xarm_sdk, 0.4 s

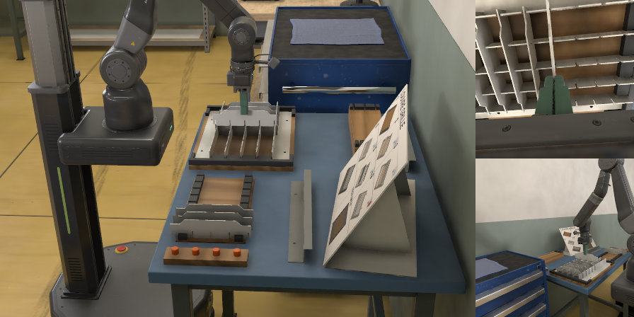R 414 -60 111, 0 0 -100, 0 -100 0, 1. Base. Camera 584 -1818 853, -10 89 -45, 100 9 -3
arm.set_servo_cartesian([414.4, -60.0, 111.4, -179.9, 0.1, -0.1])
arm.set_gripper_position(5)
base.move(0.0, 0.0, 0.0)

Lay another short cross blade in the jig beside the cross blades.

arm.set_servo_cartesian([414.4, -61.0, 106.5, -179.9, 0.0, -0.1])
arm.set_gripper_position(0)
base.move(0.1, -0.2, 0.0)
